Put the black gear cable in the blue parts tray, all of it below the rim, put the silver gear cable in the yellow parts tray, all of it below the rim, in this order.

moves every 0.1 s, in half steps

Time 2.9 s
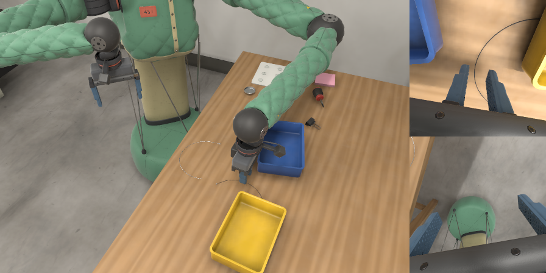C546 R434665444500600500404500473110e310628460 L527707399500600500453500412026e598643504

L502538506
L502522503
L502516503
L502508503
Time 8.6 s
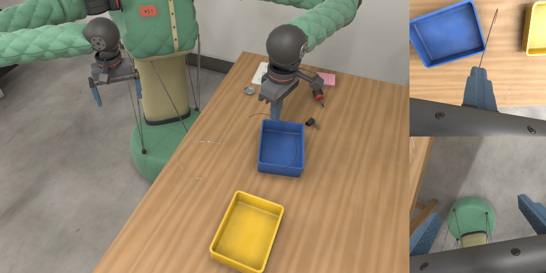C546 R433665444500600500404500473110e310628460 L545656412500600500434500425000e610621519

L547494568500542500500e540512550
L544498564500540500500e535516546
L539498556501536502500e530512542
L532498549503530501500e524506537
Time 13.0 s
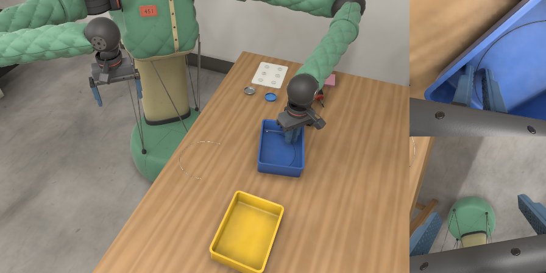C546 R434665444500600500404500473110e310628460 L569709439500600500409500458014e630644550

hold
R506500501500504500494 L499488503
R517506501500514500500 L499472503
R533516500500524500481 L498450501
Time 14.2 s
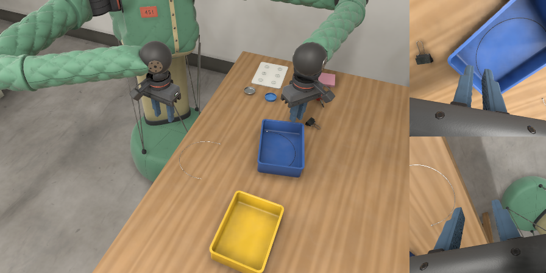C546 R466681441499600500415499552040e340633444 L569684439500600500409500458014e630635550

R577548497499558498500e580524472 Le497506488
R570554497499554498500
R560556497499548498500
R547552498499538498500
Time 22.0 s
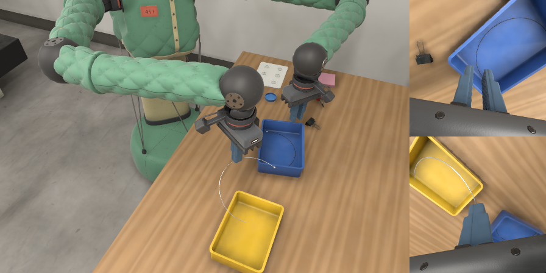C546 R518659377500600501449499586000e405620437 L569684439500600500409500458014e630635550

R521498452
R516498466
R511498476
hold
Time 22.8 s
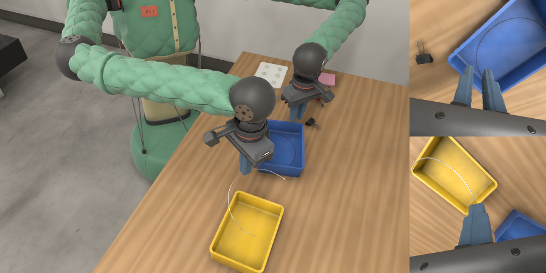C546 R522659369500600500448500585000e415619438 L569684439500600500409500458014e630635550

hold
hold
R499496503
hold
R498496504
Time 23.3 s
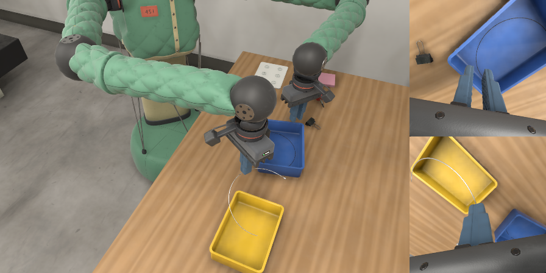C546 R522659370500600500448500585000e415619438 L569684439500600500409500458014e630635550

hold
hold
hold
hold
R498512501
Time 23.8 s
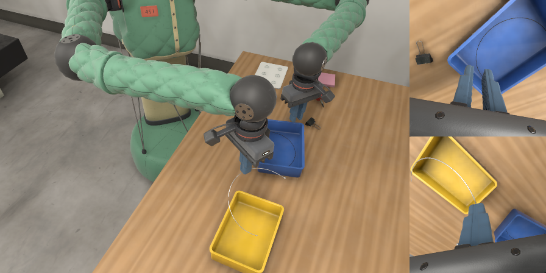C546 R522659370500600500448500585000e415619438 L569684439500600500409500458014e630635550

R498528501
R498546501
R498556501
R498566501
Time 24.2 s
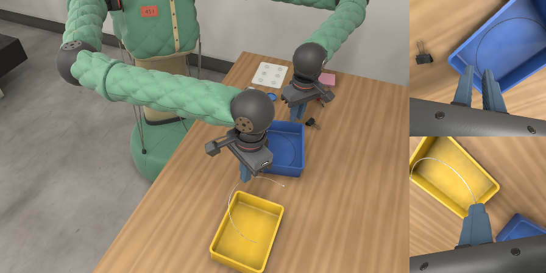C546 R522668369500600500448500585000e415624438 L569684439500600500409500458014e630635550

R498570501
R498572504500502500500
R498574504
R497574502
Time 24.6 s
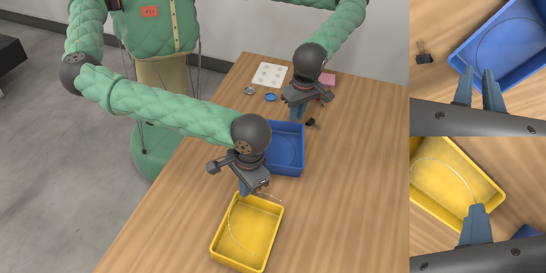C546 R522683370500600500448500586000e414633437 L569684439500600500409500458014e630635550

R498572501499500498500
R497570502
R497566502
R497554502
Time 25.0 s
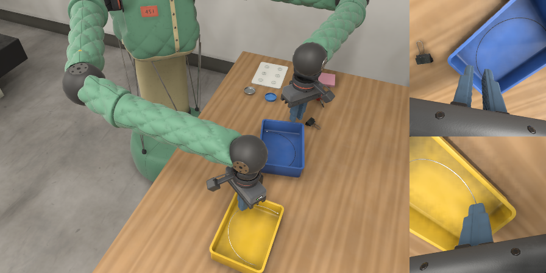C546 R522701369500600500448500586000e414641437 L569684439500600500409500458014e630635550

R498542501
R498528501
R498522504
R498510504
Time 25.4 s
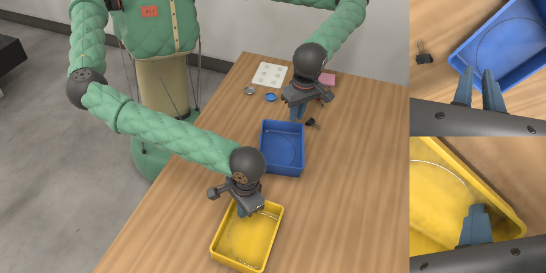C546 R522708369500600500449500586000e414645437 L569684439500600500409500458014e630635550

R498500501
hold
hold
R497496502500500500514
hold
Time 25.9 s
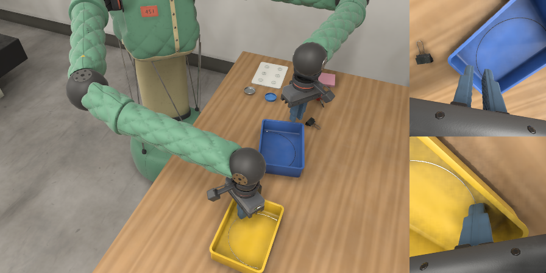C546 R522709369500600500449500586000e414645437 L569684439500600500409500458014e630635550

hold
hold
R498494501
R498480501
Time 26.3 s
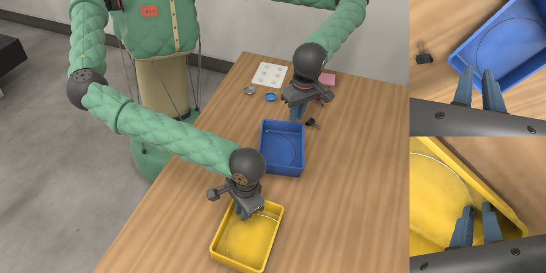C546 R522709369500600500449500586014e414645437 L569684439500600500409500458014e630635550

R498464504
R498444504
R497428502500500500503
R498414501
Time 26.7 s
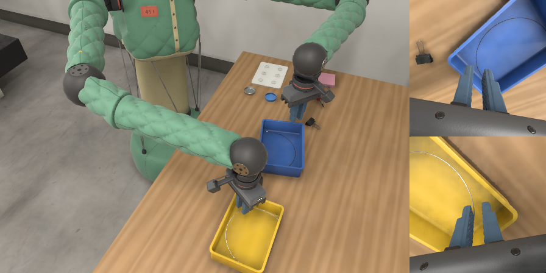C546 R522701370500600500448500586014e414640437 L569684439500600500409500458014e630635550

R502408503500500500514
R509408511
R517410515500500500515
R524418518
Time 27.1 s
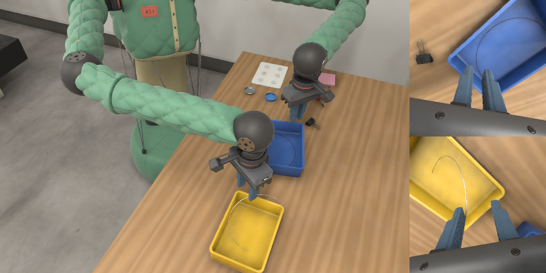C546 R525679371500600500448500586043e416630437 L569684439500600500409500458014e630635550

R524432518500500500507
R519448514
R511464510
R504480507
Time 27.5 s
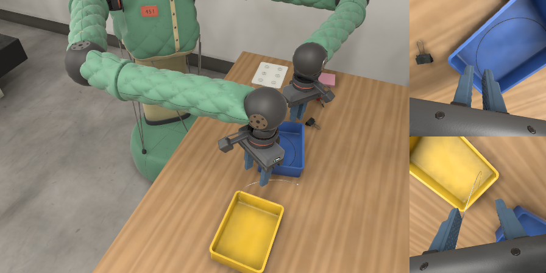C546 R529669374500600500448500586050e420624439 L569684440500600500409500458014e630635550

hold
hold
hold
hold
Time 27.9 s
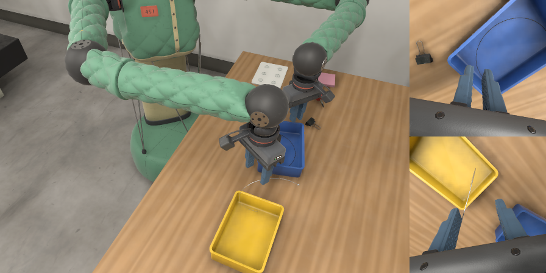C546 R530667374500600500448500586050e420624439 L569684439500600500409500458014e630635550

hold
hold
hold
hold
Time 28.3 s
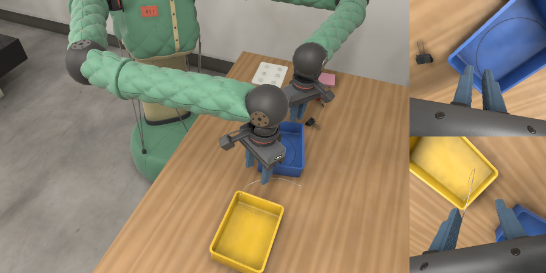C546 R530667374500600500448500586050e420624439 L569684440500600500409500458014e630635550

hold
hold
hold
hold
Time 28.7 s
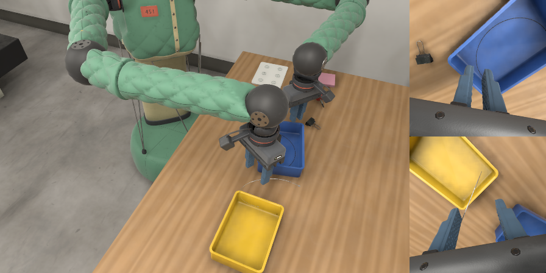C546 R530667374500600500448500586050e420624439 L569684439500600500409500458014e630635550

hold
hold
hold
hold
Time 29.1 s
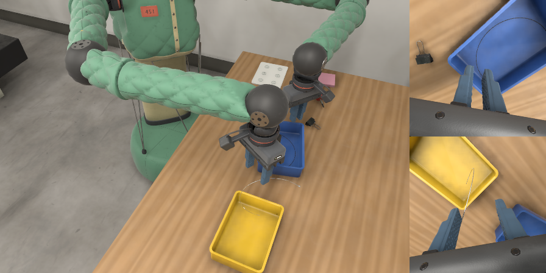C546 R530667374500600500448500586050e420624439 L569684439500600500409500458014e630635550

hold
hold
hold
hold
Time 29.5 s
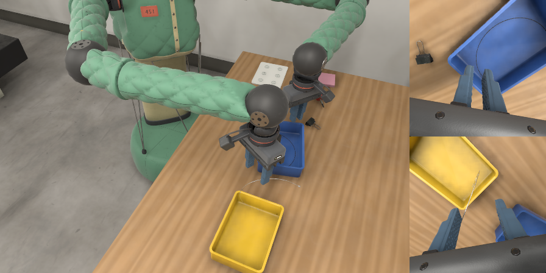C546 R530667374500600500448500586050e420624439 L569684439500600500409500458014e630635550

hold
hold
R493498490497500499500
R492498477496500498500
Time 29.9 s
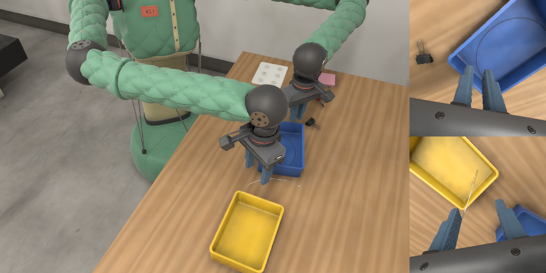C546 R530668373500600499448501586050e420624439 L569684439500600500409500458014e630635550

R489498464494500494500
R487500458491500494500
R483500452490500495500
R483498449490500495500
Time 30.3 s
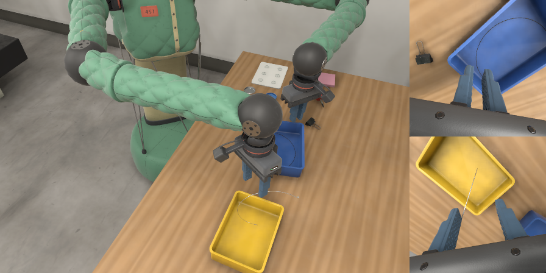C546 R527668364504600494449507585050e420624439 L569684439500600500409500458014e630635550

R485498448491500494500
R487500454491500494500
R486500461492500495500
R487498465492500495500
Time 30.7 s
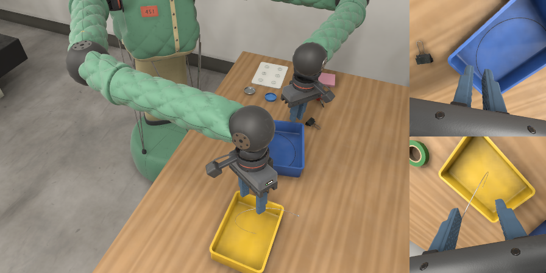C546 R525669353508599488449514585050e421624439 L569684439500600500409500458014e630635550

R490498478493500497500
R492498484496500498500
hold
hold
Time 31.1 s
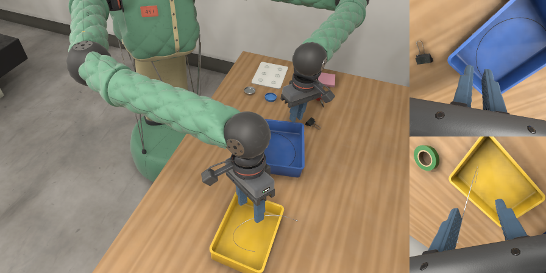C546 R524669348509598485449517584050e421624439 L569684439500600500409500458014e630635550

hold
hold
R497496502
hold
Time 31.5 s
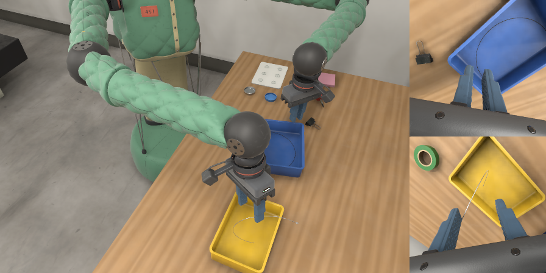C546 R524669349509598485449518584050e421624439 L569684439500600500409500458014e630635550

hold
hold
hold
hold
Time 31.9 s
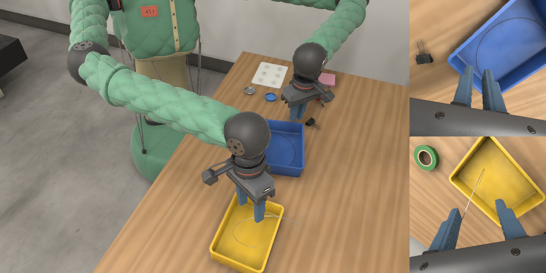C546 R524669348509598485449518584050e421624439 L569684439500600500409500458014e630635550

hold
hold
hold
hold
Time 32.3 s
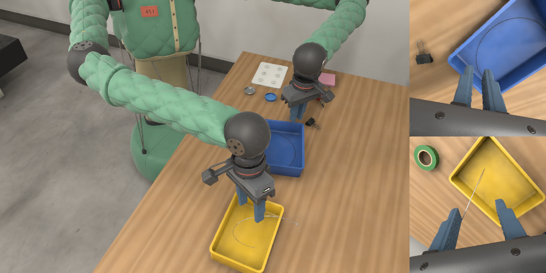C546 R524669349509598485449518584050e421624439 L569684439500600500409500458014e630635550

hold
hold
hold
hold
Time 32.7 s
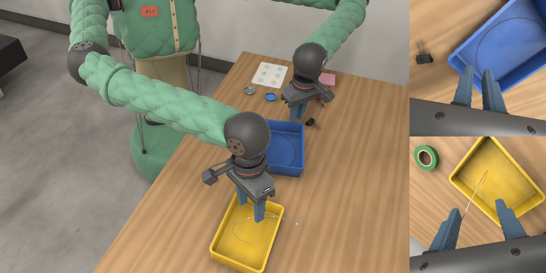C546 R524669349509598485449518584050e421624439 L569684439500600500409500458014e630635550

hold
hold
hold
hold
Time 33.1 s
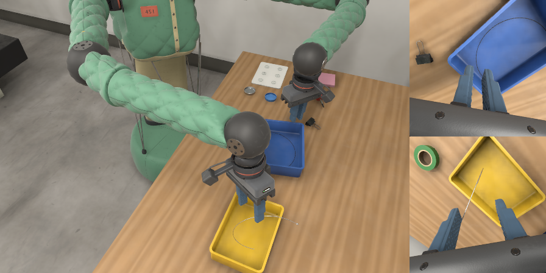C546 R524669349509598485449518584050e421624439 L569684439500600500409500458014e630635550

hold
hold
hold
hold
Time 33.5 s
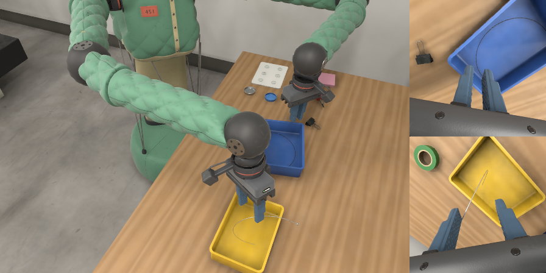C546 R524669349509598485449518584050e421624439 L569684439500600500409500458014e630635550

hold
hold
R497510509501500502495
R495522518504500502500
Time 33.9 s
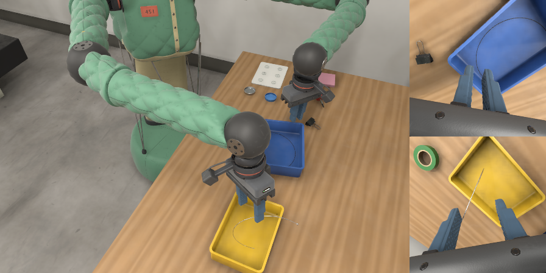C546 R524670349509599485449517584050e421625439 L569684440500600500409500458014e630635550

R492524539508500505500
R488518555510500505495
R489522567512500507500
R487530568513500508495
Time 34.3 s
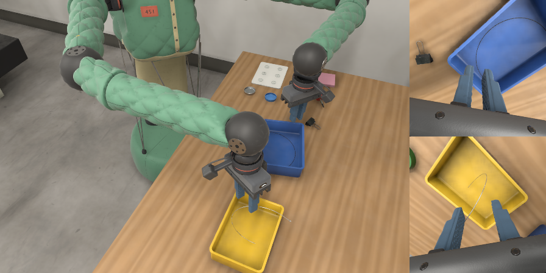C546 R522676360505600492448509585040e415628437 L569684439500600500409500458014e630635550

R492540560512500507500
R494548549510500505495
R495560532509500503500
R497568517506500501495
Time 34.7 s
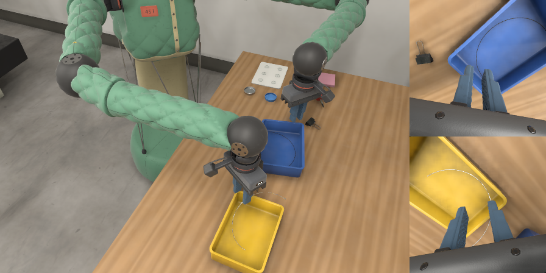C546 R521685369500600499448501586030e412634437 L569684440500600500409500458014e630635550

R498568508
R498568504500500500495
R497560502
R497556502500500500495
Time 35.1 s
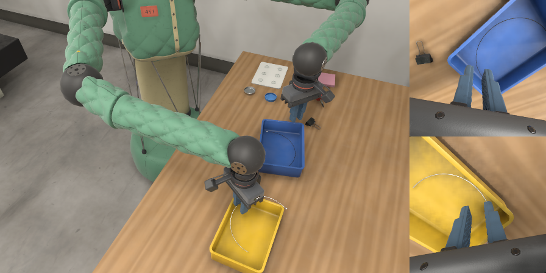C546 R521700370500600500448500586020e412641437 L569684439500600500409500458014e630635550

R498540501
R498528501
R497522502
R497530502
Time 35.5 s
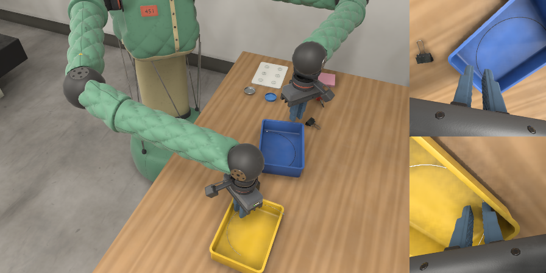C546 R521707370500600500448500586014e413644437 L569683440500600500409500458014e630635550

hold
hold
hold
hold
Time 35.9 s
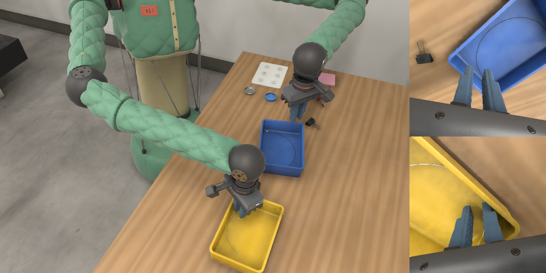C546 R521707370499600501448498586015e414644437 L569684440500600500409500458014e630635550

hold
hold
hold
hold
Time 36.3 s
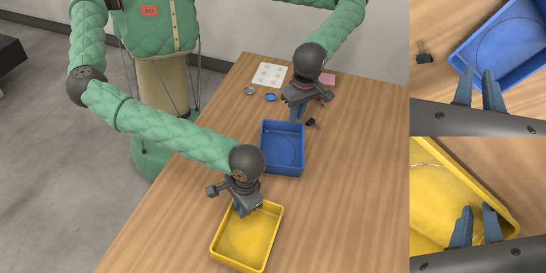C546 R521707370498600501448498586015e415644437 L569684440500600500409500458014e630635550

R498516501
R498502501
R498482501
R498458504
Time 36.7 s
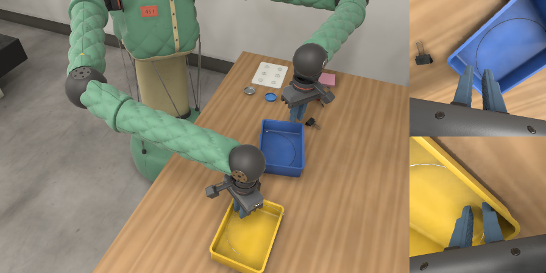C546 R521707370498600501448498586015e414643437 L569684439500600500409500458014e630635550

R500440507498506497500
R501438509498512497503
R505454511499518498500
R507470510500522500500
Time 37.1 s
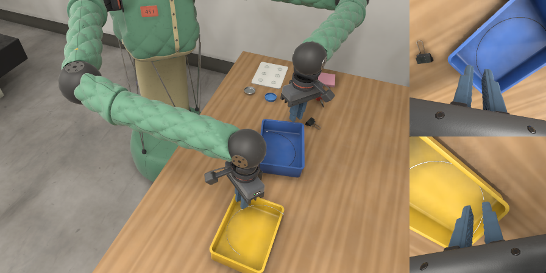C546 R522695371500600500455500589018e412638437 L569684440500600500409500458014e630635550

R507482510500520500500
R504486507500514500500
R501490504500508500500
hold
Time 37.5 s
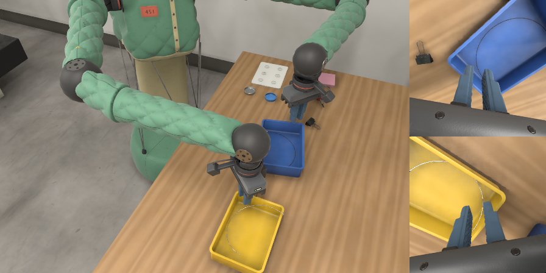C546 R523693372500600500465500594018e413637437 L569684439500600500409500458014e630635550

hold
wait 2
R497498502
R497500502504500502500
R496506505509498503500
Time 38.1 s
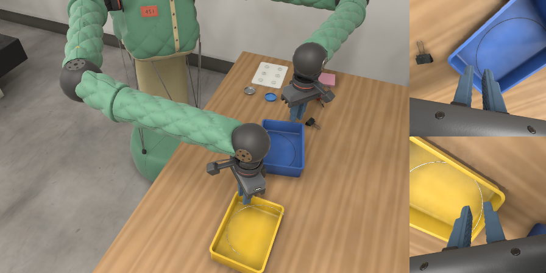C546 R523693373500600500466500594018e413637437 L569684439500600500409500458014e630635550

R498516508518498505496
R498524511523498509500
R498534511520498508500
R497544507
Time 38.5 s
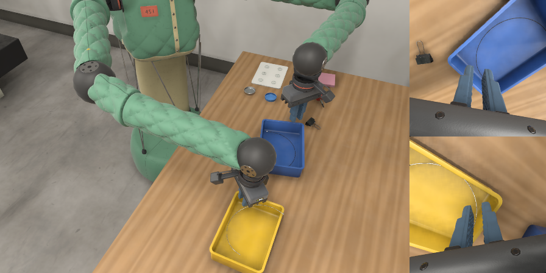C546 R523698374494599515465484592014e422640439 L569684439500600500409500458014e630635550

R495544503503500501500
R497538502
R497530502
R499524503
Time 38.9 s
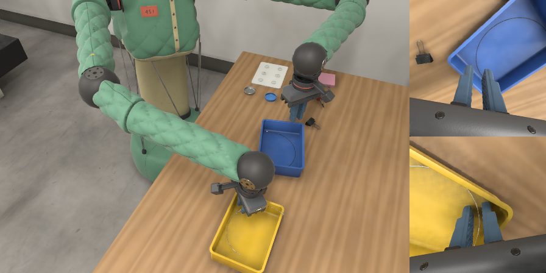C546 R523707374494598517465482592014e423645439 L569684439500600500409500458014e630635550

R499514503
hold
hold
R497496502
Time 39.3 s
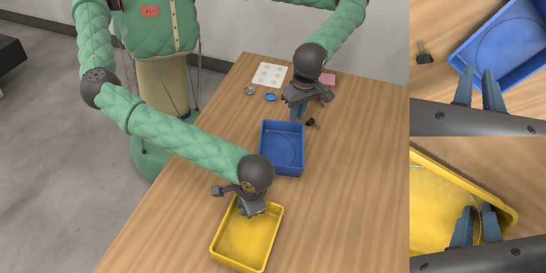C546 R523710374494598517465482592014e423646439 L569684440500600500409500458014e630635550

hold
hold
hold
R498498501
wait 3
R497496502500500500497
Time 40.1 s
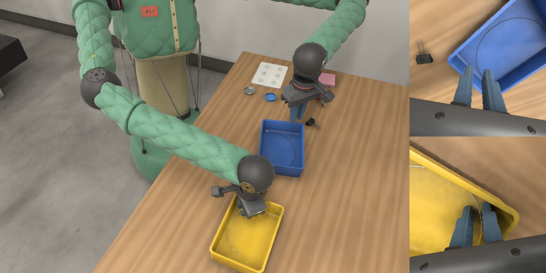C546 R523710374494598517465482592014e423646440 L569684439500600500409500458014e630635550

hold
hold
R497496502500500500497
hold
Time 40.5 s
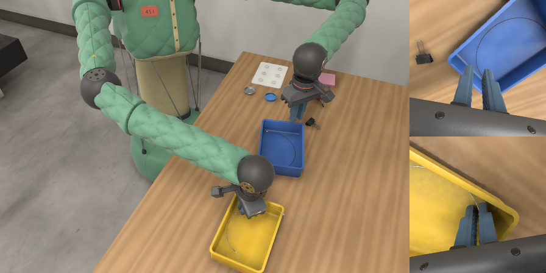C546 R523710374493598517465482592006e423646440 L569684439500600500409500458014e630635550

R498498504500500500497
hold
hold
R494496499499494498500
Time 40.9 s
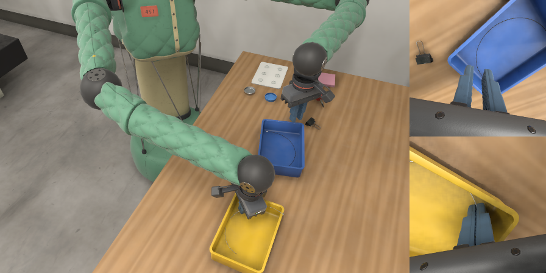C546 R523710374493598517465482592000e423646440 L569684439500600500409500458014e630635550

R492496495499486498500
R489496490500478500500
R488496489500472500500
R487496487499470498500
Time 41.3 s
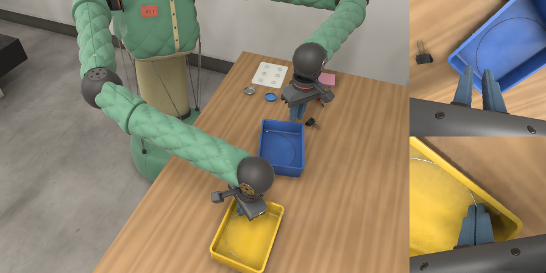C546 R522710372492598516454482587000e424646440 L569684439500600500409500458014e630635550

R484496487497470499500
R483496485497470499500
R486496483498468497500
R487496480498470497500
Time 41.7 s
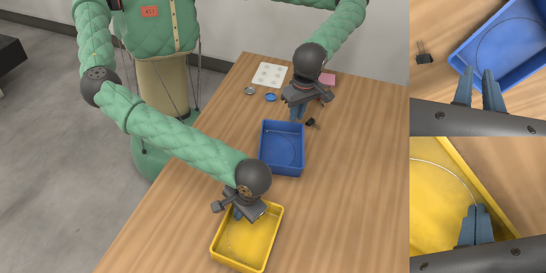C546 R519710369489599512435484574000e423645439 L569684439500600500409500458014e630635550

R489498479496472498500
R490498480496478498500
R490498485499484498500
R492496491499490498500
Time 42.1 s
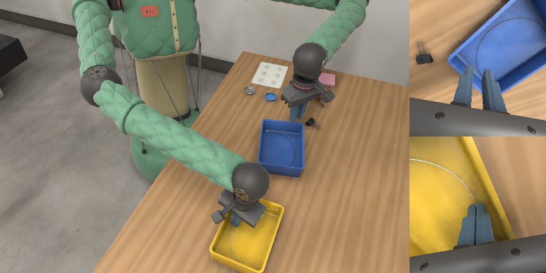C546 R517710364489599508422487561000e424644440 L569684439500600500409500458014e630635550

hold
hold
hold
R499496503500500500512
